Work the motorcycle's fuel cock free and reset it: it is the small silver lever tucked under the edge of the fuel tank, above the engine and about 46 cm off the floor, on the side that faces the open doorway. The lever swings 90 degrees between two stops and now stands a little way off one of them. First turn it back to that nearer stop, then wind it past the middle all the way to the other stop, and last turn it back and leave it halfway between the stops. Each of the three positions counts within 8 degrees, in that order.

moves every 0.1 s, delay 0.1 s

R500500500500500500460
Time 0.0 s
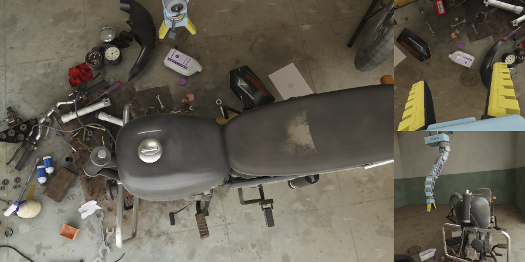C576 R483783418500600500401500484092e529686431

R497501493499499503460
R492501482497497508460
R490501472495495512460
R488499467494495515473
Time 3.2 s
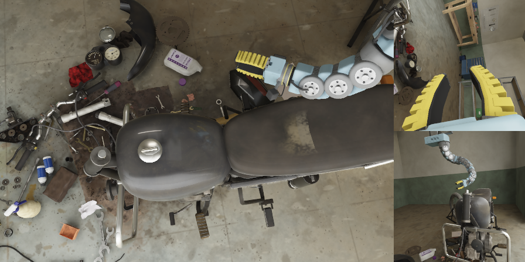C576 R536719359412518543483402507038e625663350

R525473496499514502500
R515483499500510501500
R506492500
hold
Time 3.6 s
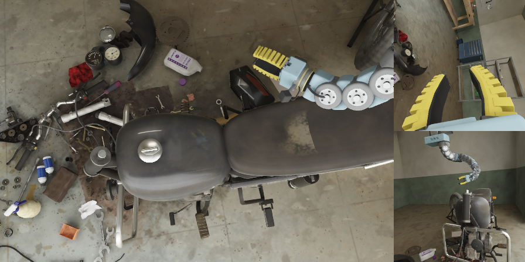C576 R544711357419519555485402510038e626655345

hold
hold
B501500499
B504500497
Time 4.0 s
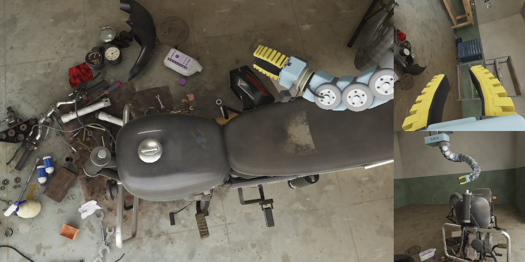C576 R544711357419518556485402510038e626656345

B509500495
B514500493
B519500490
B523500487
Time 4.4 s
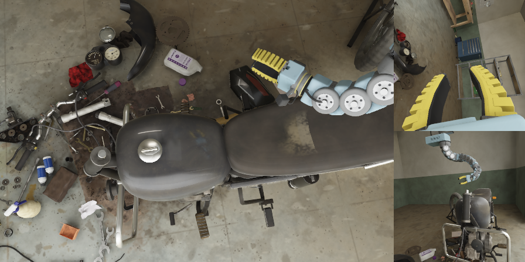C576 R542711353420518557486402510038e624656339

B527501484
B531501482
B536501480
B540503478
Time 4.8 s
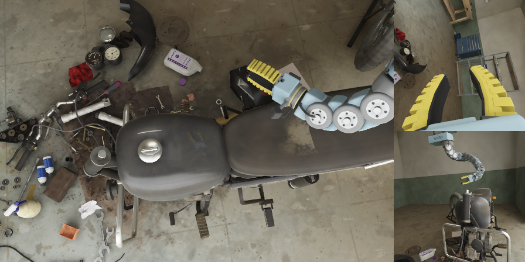C576 R538711344423518562486402511038e619656325

B543504475
B547504473
B551506472
B554508471
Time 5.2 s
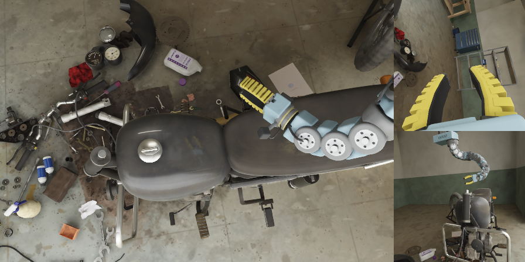C576 R532711328429518569487402512038e612656305

B557509469
B560510467
B562513465
B564516465
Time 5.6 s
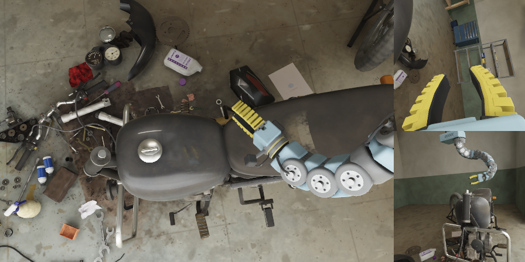C576 R527711313436518575489402513038e603656280

B565517464
B566519463
B567522462
B568525462
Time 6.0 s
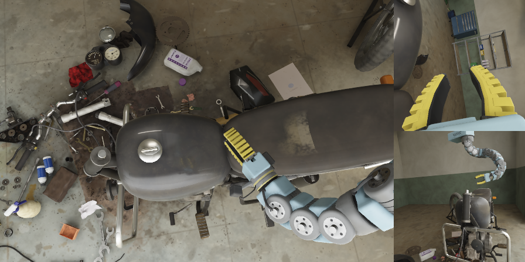C576 R522711295445518582490402515038e594656253

R500500499 B568527462
B567529462
B565531462
B564532462
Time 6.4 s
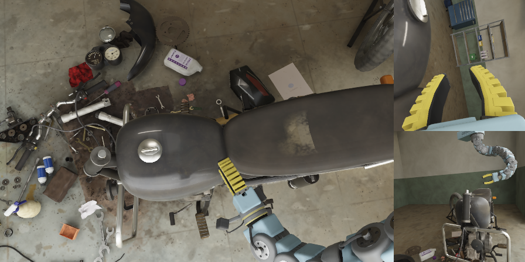C576 R519711276455518588492402516038e585656226

B562533463
B560535464
B557535464
B554536465
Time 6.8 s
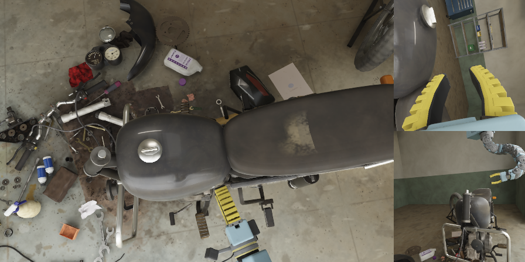C576 R516711257467518593494402517038e576656202

B551536466
B548535468
B545535469
B541534471
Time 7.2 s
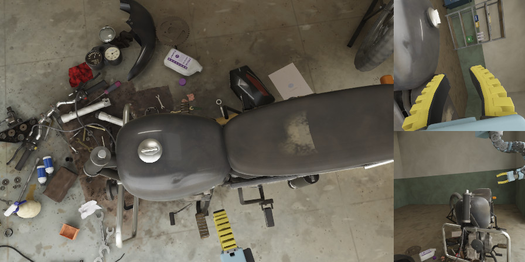C576 R516711245475518595496402517038e570656182

B537533473
B534531474
B531529476
B527527479
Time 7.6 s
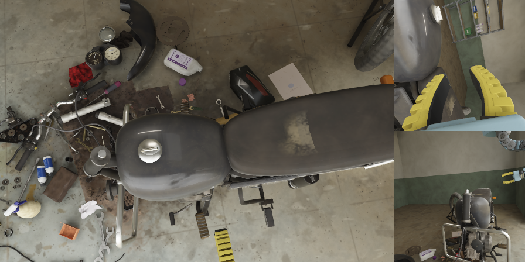C576 R516711235483518597497402517038e565656168

B524524481
B521521483
B517519485
B514516488
